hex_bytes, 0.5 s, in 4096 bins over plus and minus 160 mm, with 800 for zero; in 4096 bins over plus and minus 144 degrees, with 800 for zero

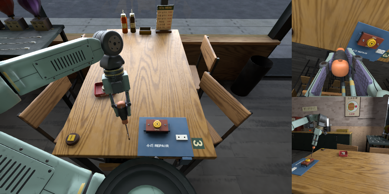R -90 436 299, 9 94 -33, 96 0 26, 30. Base. Head 0 50. Camera 597, 0 77 64, 100 0 0

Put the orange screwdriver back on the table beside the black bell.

90D80E8437FC8097FDC30800800800800800
